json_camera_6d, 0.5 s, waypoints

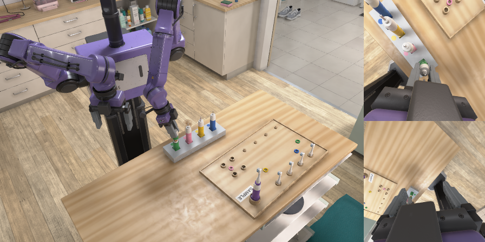R -221 11 981, 5 75 66, -99 -5 13, 94. L -31 49 1282, 35 75 56, -20 65 -73, 25. Base. Camera 1004, -5 -76 -65
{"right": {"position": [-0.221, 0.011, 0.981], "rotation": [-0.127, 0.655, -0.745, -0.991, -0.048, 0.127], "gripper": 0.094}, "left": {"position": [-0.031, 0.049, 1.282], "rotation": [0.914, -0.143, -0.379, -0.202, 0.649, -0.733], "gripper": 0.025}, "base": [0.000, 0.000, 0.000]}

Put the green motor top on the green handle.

{"right": {"position": [-0.221, 0.011, 0.981], "rotation": [-0.127, 0.655, -0.745, -0.991, -0.048, 0.127], "gripper": 0.094}, "left": {"position": [-0.032, 0.057, 1.291], "rotation": [0.914, -0.143, -0.379, -0.202, 0.649, -0.733], "gripper": 0.000}, "base": [0.000, 0.000, -0.001]}
